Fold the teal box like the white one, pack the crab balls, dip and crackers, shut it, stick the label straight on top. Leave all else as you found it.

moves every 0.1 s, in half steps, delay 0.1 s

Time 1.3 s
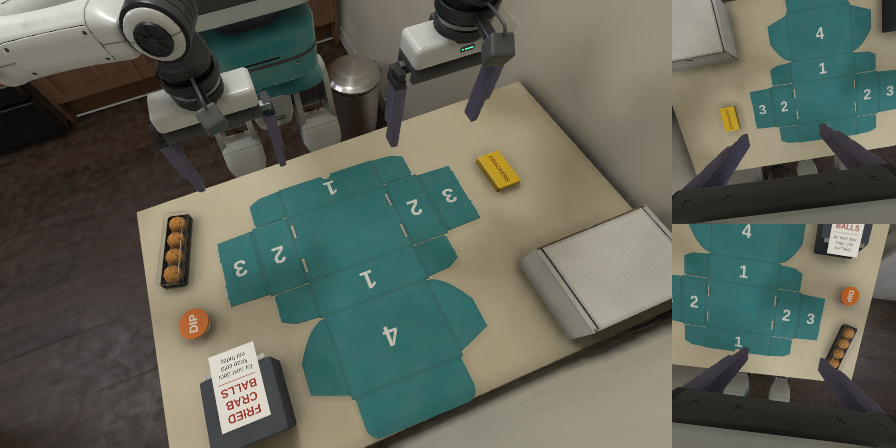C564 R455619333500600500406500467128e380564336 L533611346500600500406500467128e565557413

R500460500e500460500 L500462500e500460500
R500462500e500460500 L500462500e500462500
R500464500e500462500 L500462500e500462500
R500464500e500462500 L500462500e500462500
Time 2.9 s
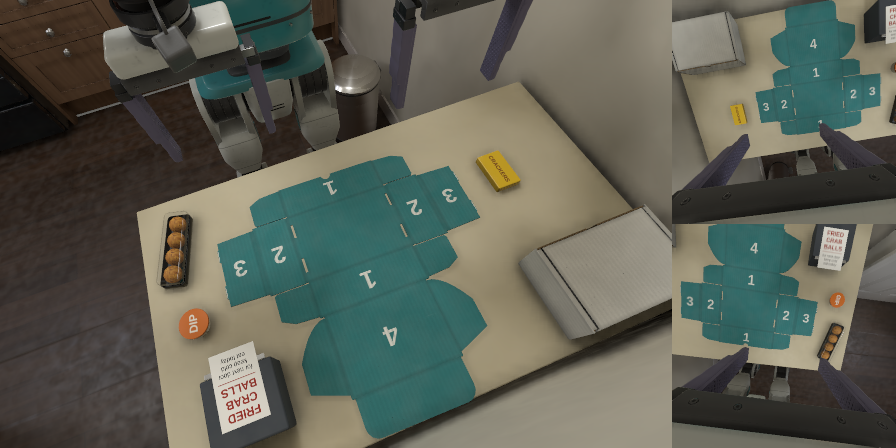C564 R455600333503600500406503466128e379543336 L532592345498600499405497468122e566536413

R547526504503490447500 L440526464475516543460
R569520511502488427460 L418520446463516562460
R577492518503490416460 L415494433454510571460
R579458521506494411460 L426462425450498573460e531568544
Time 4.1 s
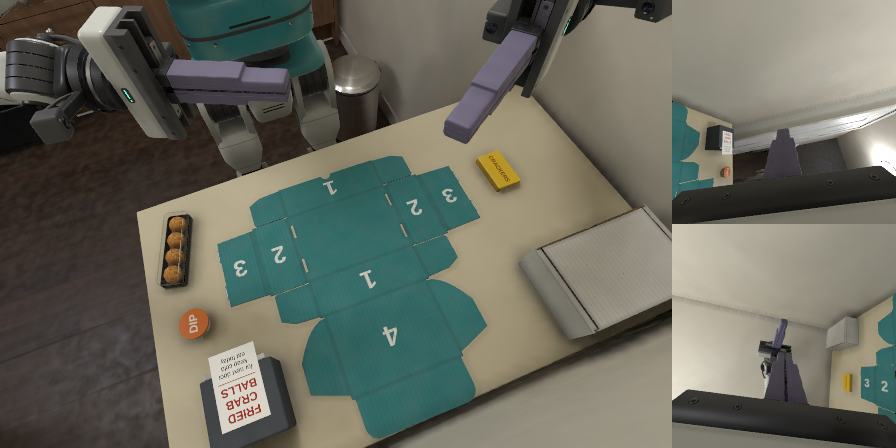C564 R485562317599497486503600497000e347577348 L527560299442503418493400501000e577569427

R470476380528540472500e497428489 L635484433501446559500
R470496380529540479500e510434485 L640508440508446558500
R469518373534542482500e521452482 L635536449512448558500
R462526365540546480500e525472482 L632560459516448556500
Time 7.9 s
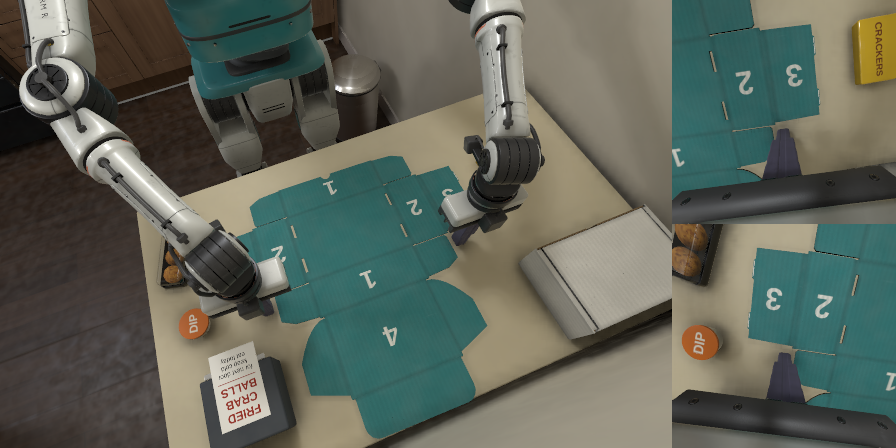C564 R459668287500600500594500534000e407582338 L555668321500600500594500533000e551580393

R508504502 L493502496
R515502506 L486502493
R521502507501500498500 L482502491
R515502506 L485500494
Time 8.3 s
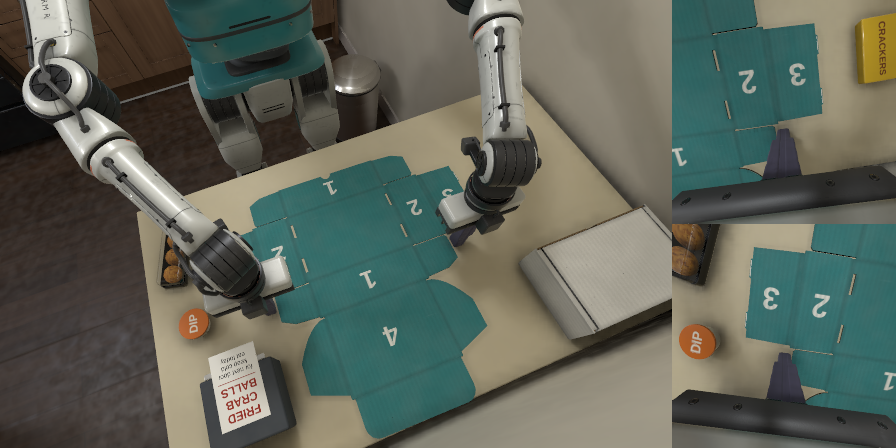C564 R461668287499600500594501534000e409582339 L553668320500600500594500534000e550580392

R510500503
R510494503e498492499 L492492498
R510484503e496486495 L491484495
R513472505e494482495 L488472494
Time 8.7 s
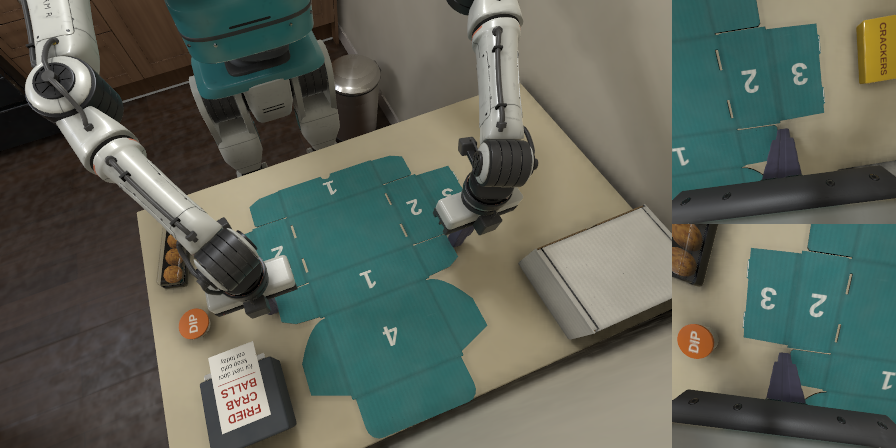C564 R461667287499600500594501533000e410582339 L552667320501600501594499534000e551580392

R517464507 L483464493e508474502
R524460510 L477460492
R525462509 L475464491
R504484502 L497484501
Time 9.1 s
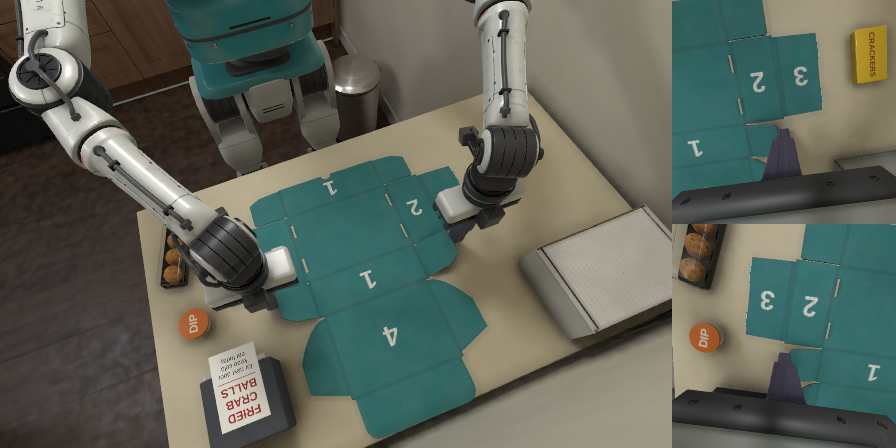C564 R463659288499600500594501533000e409577337 L550658319502600501594498534000e552575392

R479504493 L522506509
R475508491 L525510509
R489502494 L512502504
hold
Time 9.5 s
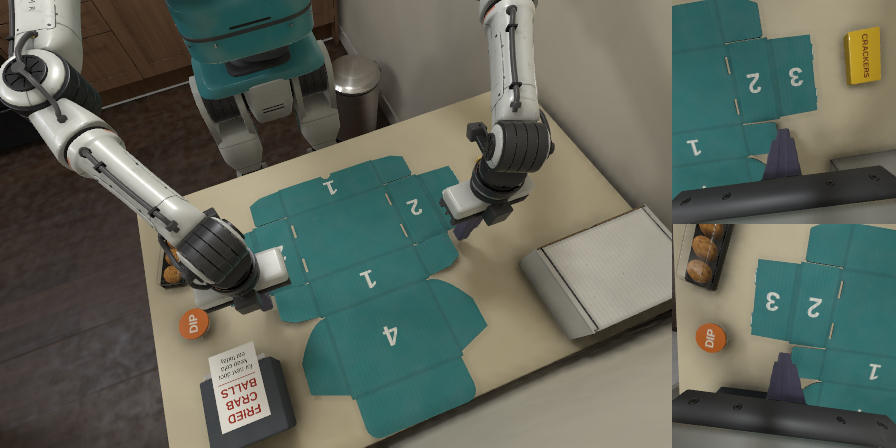C564 R460659287500600500594500534000e405578336 L553659320500600500594500533000e554575393

hold
R500532500502500496500 L500532500498500504500
R500558500502500492500 L500558500496500507500
R509546505504500488500 L492546498495500513500
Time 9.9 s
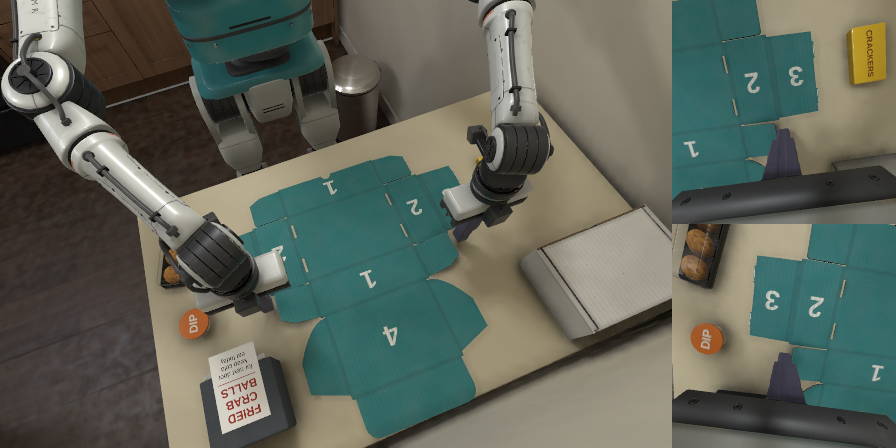C564 R460666287503600501594497534000e406581337 L553666320497600499594503533000e553579394

R518512505506500485500 L483512493493500517500
R520484506504500484500 L483486493494500515500
R522470509505500487500 L478470491495500513500
R532462512504500488500 L468460488497500510500
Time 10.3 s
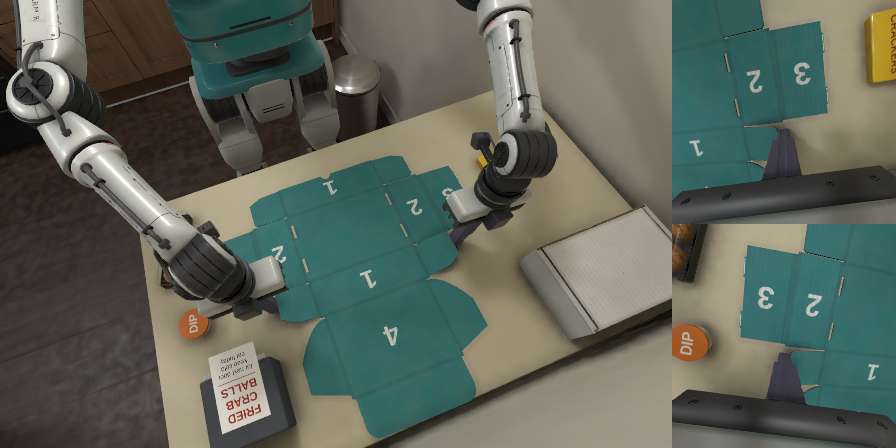C564 R462665288512599504594488533000e403583337 L551665320488599496593513533000e554580395

R541460517 L458458485496500507500
R552466521503500495500e521480499 L447466481
R564476524 L437478478
R565482523501500498500 L436482476501500503500
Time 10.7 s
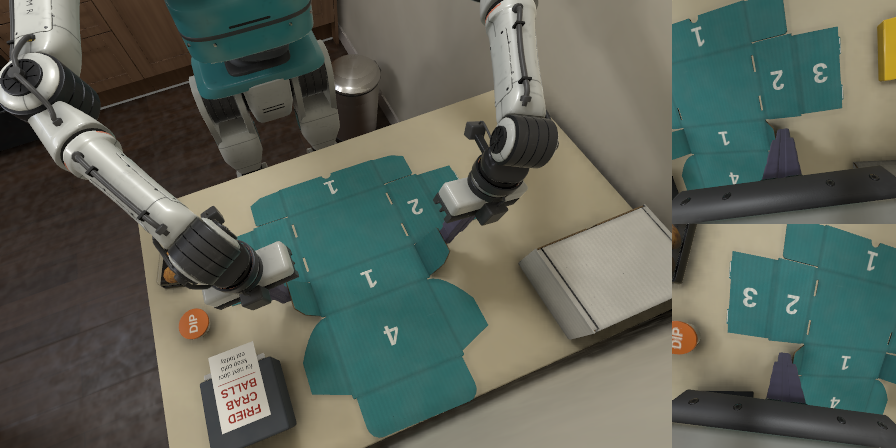C564 R471658291516599506593483533000e404579336 L543657317484599494593517533000e555577395

R567486524500500496500 L433486476499500506500e475494478
R563504522502500492500 L437504478495500509500e479504480
R555524520505500487500 L445524480494500511500e480518487
R544538516506500485500 L456538484494500515500e481528492
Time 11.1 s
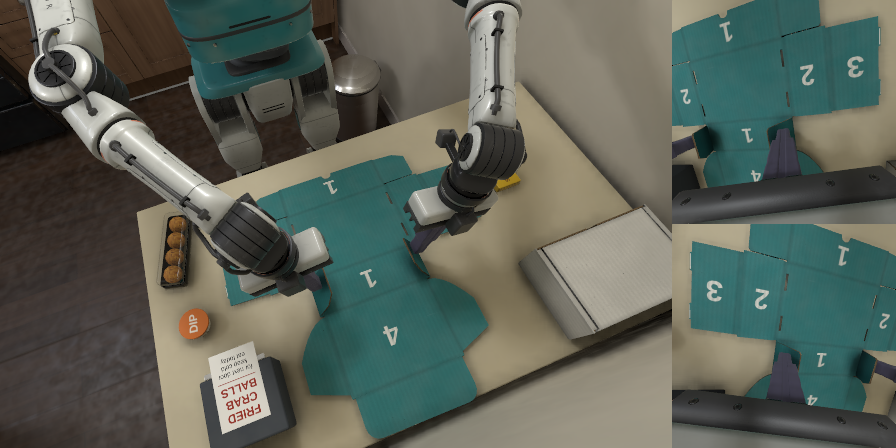C564 R486658296522597508592477532000e415580340 L528658311478597492592523533000e549578390

R531542510506500485500 L470540489493500517500
R518536505503500490500 L483538493
R510528503500500496500 L492530498
R504516502 L496516498500500500500
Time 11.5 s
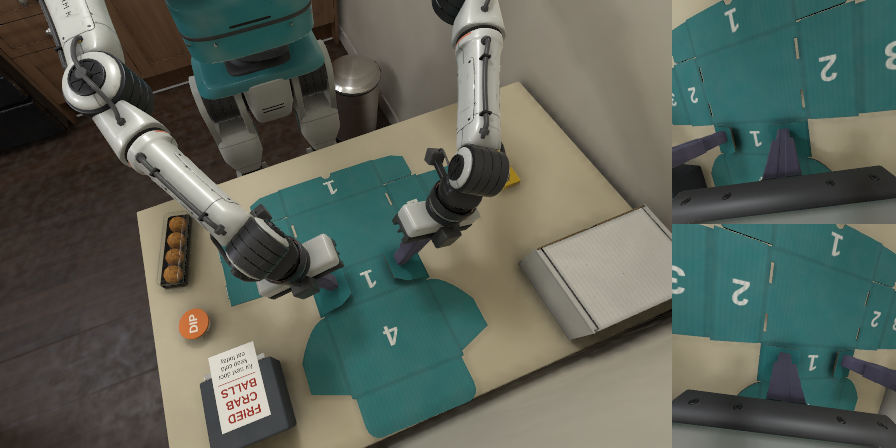C564 R490665298529595511590469532000e419584343 L523665310471595490590531532000e546583390

R498500499 L500500500
R488462496499500502500 L512462504501500498500
R475422491500500504500 L524420510502500496500
R463410497497500505500 L530408520501500494500
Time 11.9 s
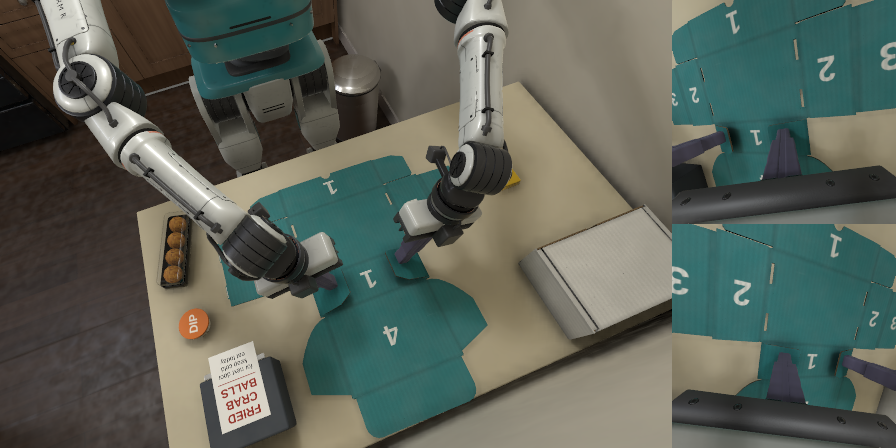C564 R489660297528595510590470532000e416583341 L525660310472595490590530532000e547582390

R457424509499500506500e433460472 L529426535503500495500e548456530
R440458528499500511500 L530460559505500491500
R424488546497500514500 L529488583506500488500
R415508559494500515500 L528506598507500486500
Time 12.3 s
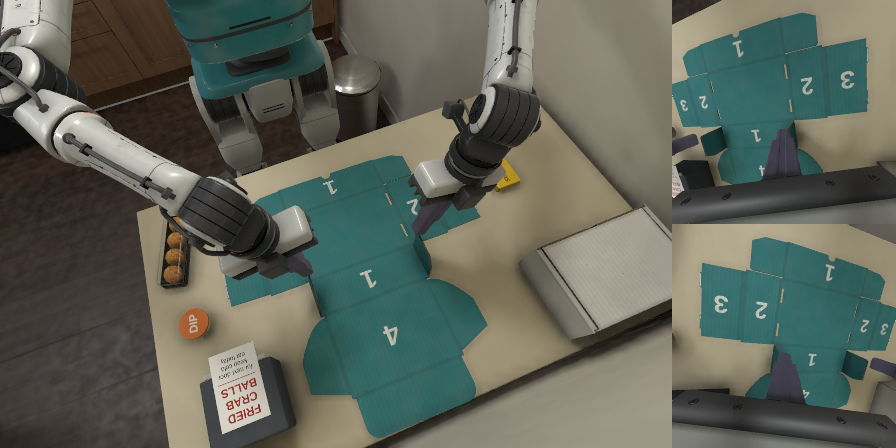C564 R478647301522597508592477532000e401575335 L531647320478597492592523533000e558573397

R413516563496500516500 L528512603506500485500
R414518565496500516500 L526518606506500485500e547486570
R416520566496498516500 L524520605507502486500e538488565
R419528568497498514500 L517526601506502488500
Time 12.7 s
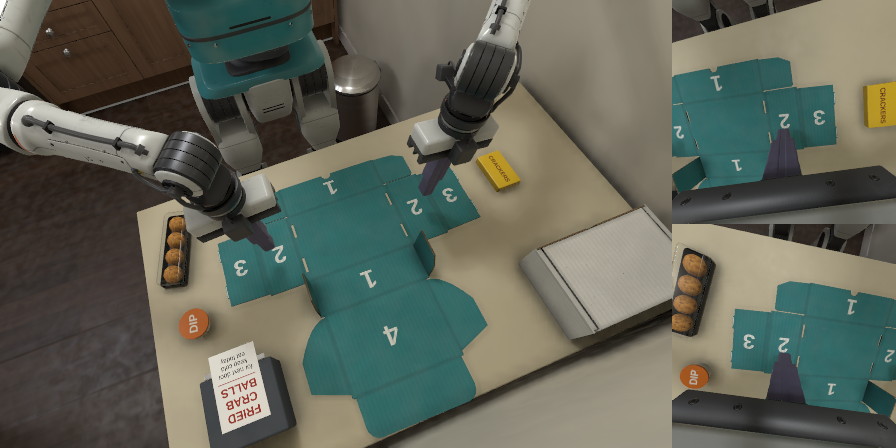C564 R456650316509600502594490533000e378575335 L538650345491600496594510533000e572570417

R427538570498500512500e451506511 L510538598506500488500
R438548571498500512500e463508510 L503548594506500489500
R449550568499500511500 L496550586506500492500
R471534543 L495532552
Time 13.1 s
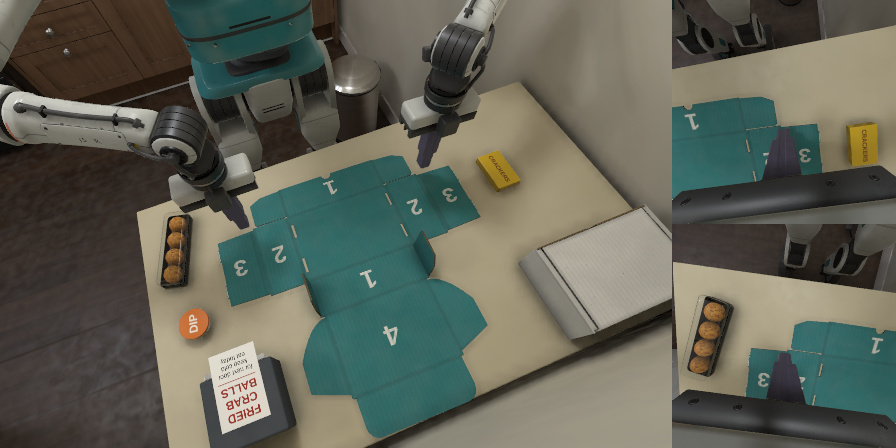C564 R442660332501600500594499533000e368577338 L539660366499600499594501534000e577572428

R490512515 L498512517
hold
L500500500500500500500
hold
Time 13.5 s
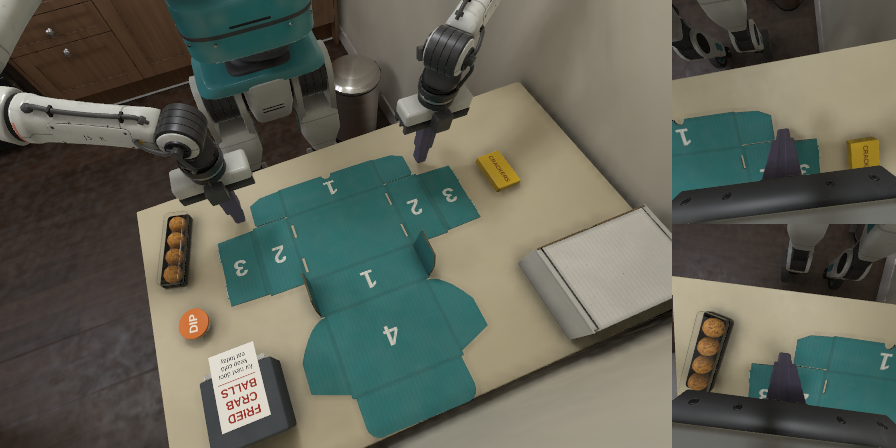C564 R441661334500600500594500533000e368578338 L539661368500600500594500534000e577573430

hold
R504522500 L496522498
R508542502 L494542499
R509536505 L491538500
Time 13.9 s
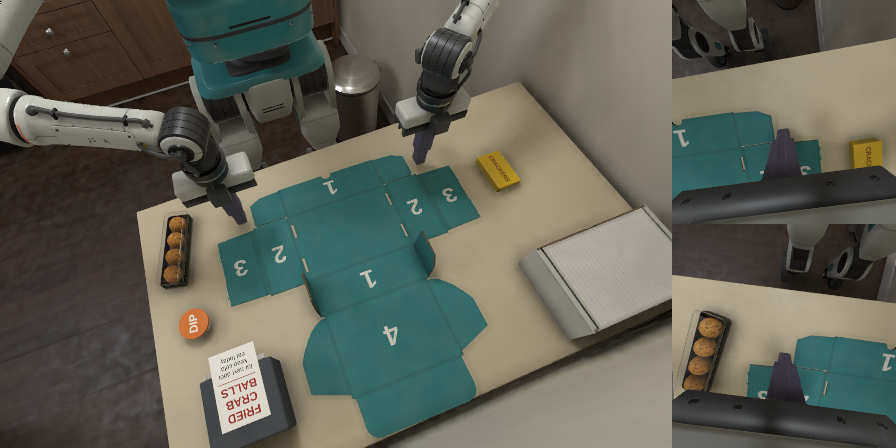C564 R442666334500600500594500533000e369580338 L538666368500600500594500534000e576575428

R509518505 L493518496
R511506506 L488506496
R513502505 L487502495
R512502504 L488500496
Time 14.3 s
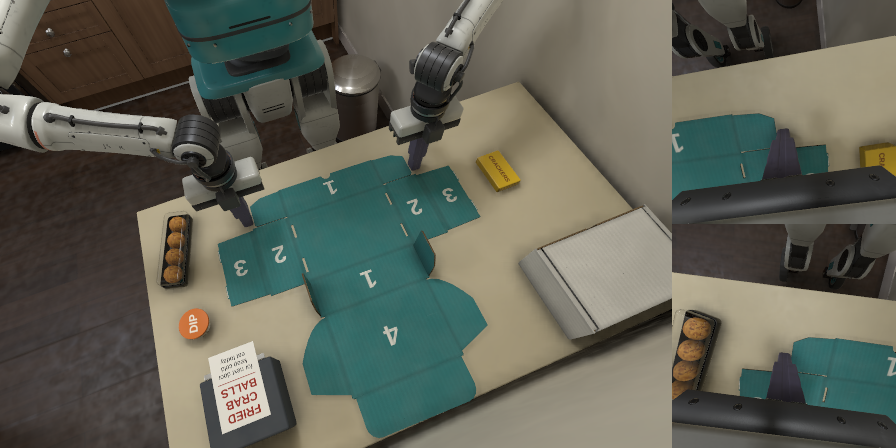C564 R444668335500600500594500533000e372582338 L536668368500600500594500534000e576576427

R508500502 L491498495
R508494502 L491492495
R510484503 L491484495
R513472505 L488472496
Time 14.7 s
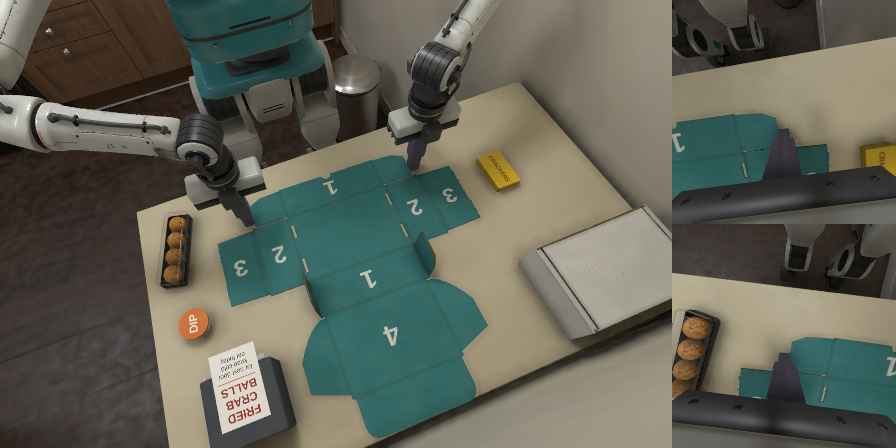C564 R444667335499600500594501533000e372581338 L536667367501600500594499534000e576576426

R517462507 L483462493
R522460509 L478460491
R524464510 L475464491
R502482501 L497484501
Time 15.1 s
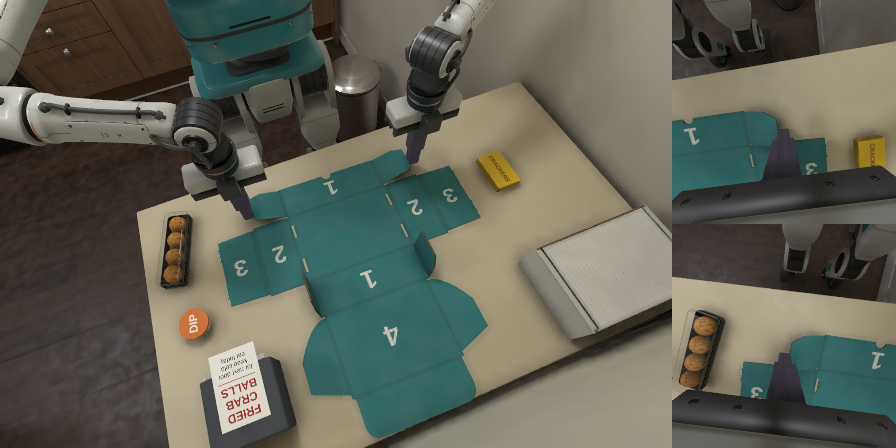C564 R447659336499600500594501533000e374578337 L533659367501600500594499534000e576573425

R477504492 L522504509
R475508491 L525508509
hold
hold
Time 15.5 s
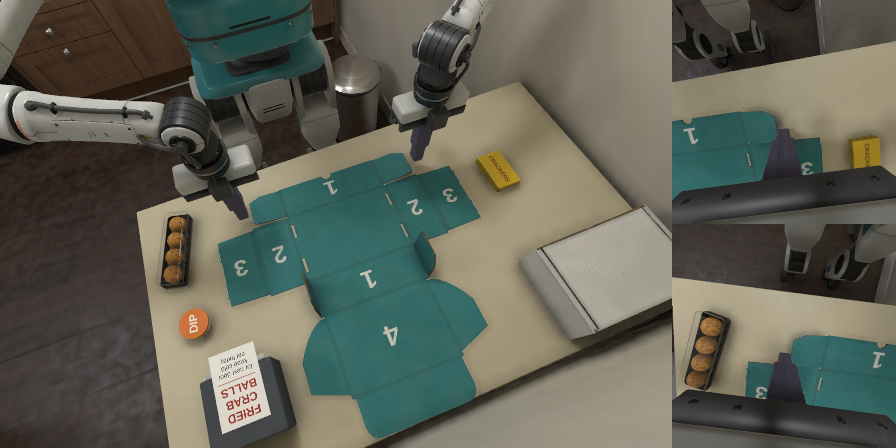C564 R443659335500600500594500533000e369578338 L537659368500600500594500534000e577573429

hold
R500530500502500496500 L502530501498500504500e498504499
R501558498502500492500 L501558498498500508500
R508546502504500488500 L493544496496500512500
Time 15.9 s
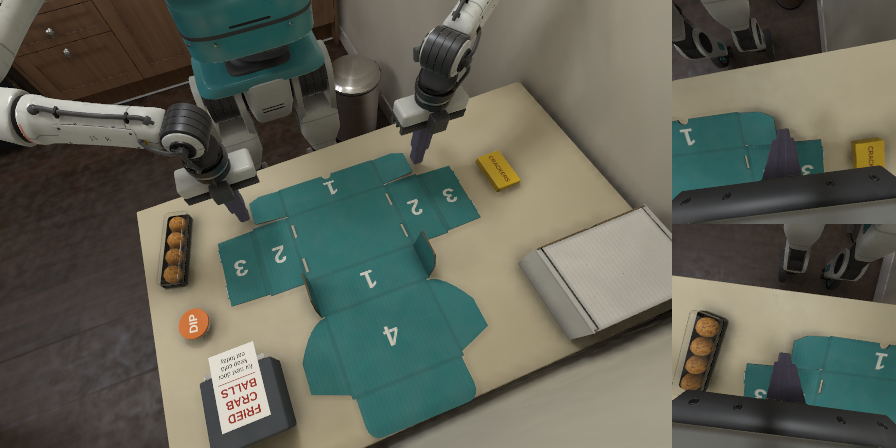C564 R443666334503600501594497533000e368581339 L537666368497600499594503534000e577575429

R517512507506500485500 L483512493494500515500
R520484508506500485500 L481484492494500515500
R523468508503500486500 L478468491493500514500
R533460510504500488500 L470462489494500511500
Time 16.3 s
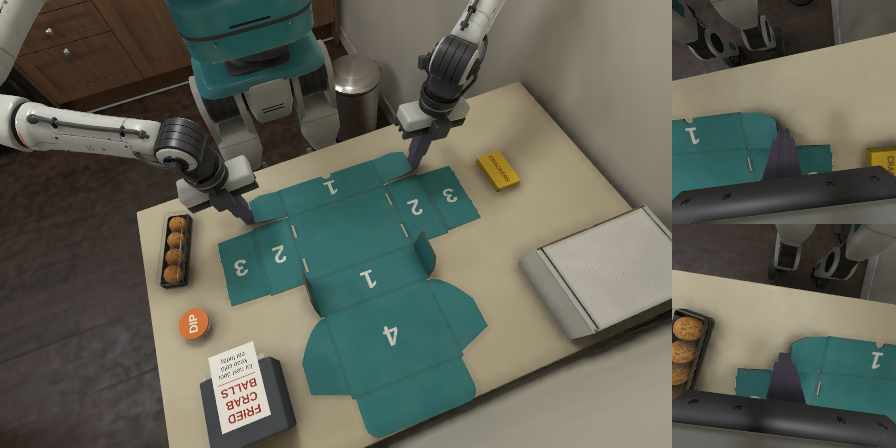C564 R446664335512599505594487533000e365582340 L534664367487599495593514534000e578574432

R540460514503500490500 L460460486496500507500
R553466519e532490487 L447466481
R563476522e550492483 L435476477
R565482523501500498500 L438482476500500504500
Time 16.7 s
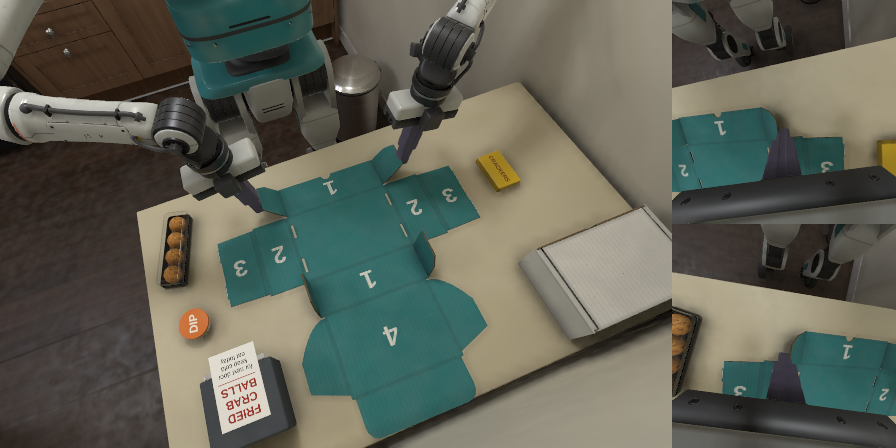C564 R456657339516599506593483533000e371579338 L524657363484599494593517533000e576574428

R566486525502500496500 L435486477499500506500
R562504524502500492500 L437504478496500507500
R556524518505500487500 L443524479494500511500
R544538516507500483500 L456538484494500515500e491520491
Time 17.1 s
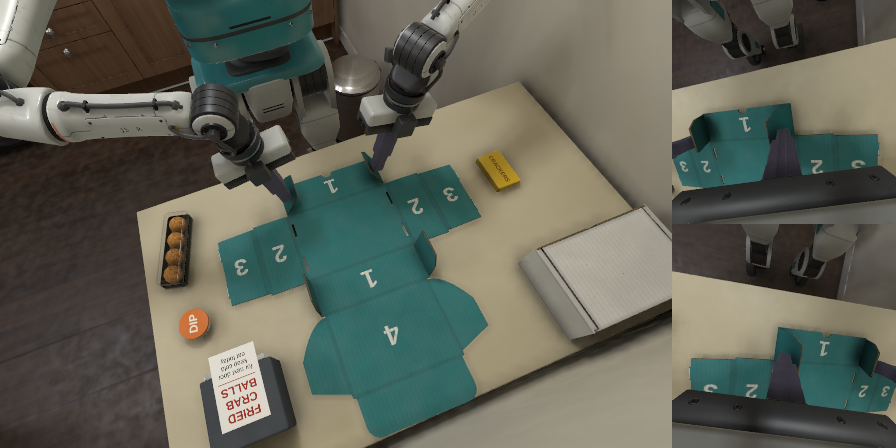C564 R469658344521597508592477533000e380583337 L511658359479597492592523533000e573577420

R531540510505500482500 L470540489493500517500
R517536507 L483536493496500512500
R507528504 L490528497
R504516502 L496516498
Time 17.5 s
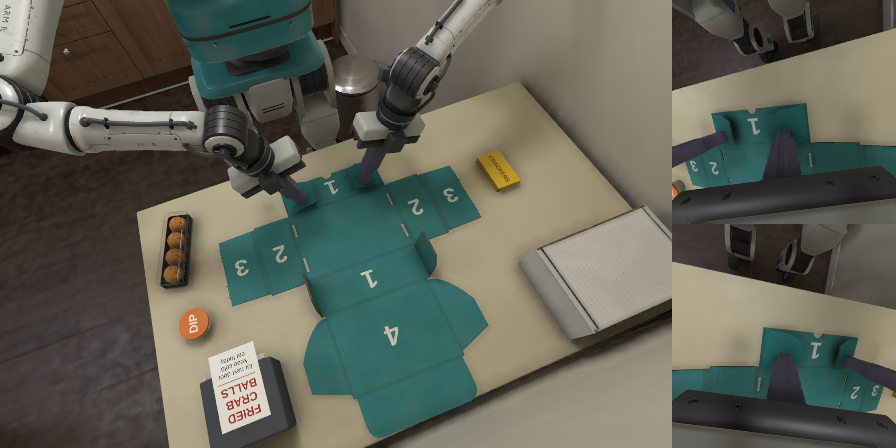C564 R474665345529595510590469532000e380588338 L506665357471595490590531532000e572581420

R500500500500502500500 L502498501498500499500
R488460496506514501500 L514460503493498492500
R480418492510530503540 L529418506489496483536
R483406489512540504540 L531404514486496479500
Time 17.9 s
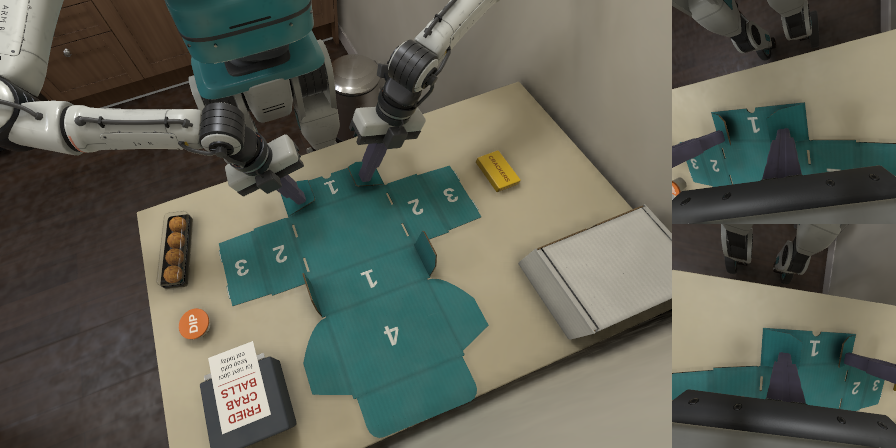C564 R472660344529595511592469524000e379587338 L509659357475596486590528532000e573579421

R493422487516544504540 L531422527487496477500
R512452481518550505540e511478492 L529462552486494475500
R532478478520556506540e531488492 L522496570485494476500
R545494478521560507540 L512506551490498485500
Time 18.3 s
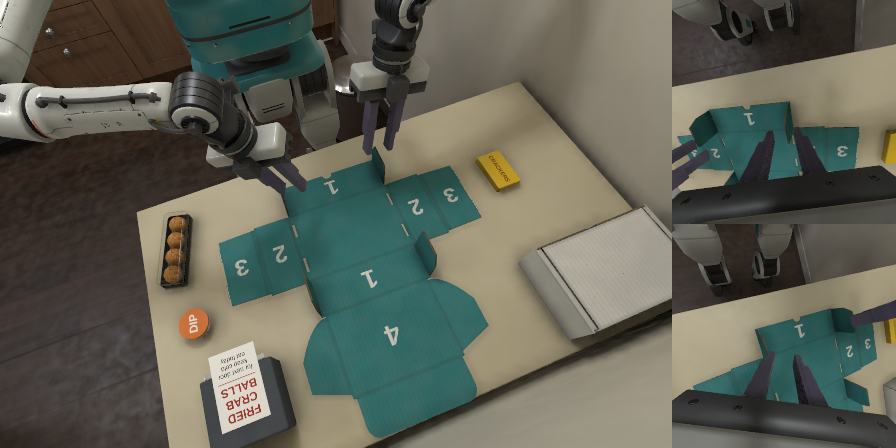C564 R474645341530595511594472481053e379580336 L515647368495596473593514533036e578572431

R551502477521564507540 L504502518
R552510473521566507527
R552510473521566507500
R553508476520564506500
